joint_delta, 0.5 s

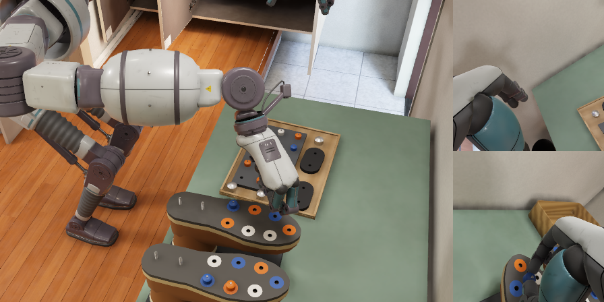R joints -13 117 50 88 72 -75 73, 823 -596 206, 0 1 -100, 65 -76 0, 3, tips 24 41 132, 27 73 135, 9 56 78. L joints 142 27 -75 100 71 -98 70, 760 -24 346, 0 0 -100, -100 0 0, 119, tips 22 14 152, 30 -130 154, 6 -130 154. Torso joints 271. Base. Camera 922 -1332 1052, -19 70 -69, 97 26 0

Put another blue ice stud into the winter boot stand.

R494497495507491509512497t501507497i501494497m500500500 B500500500
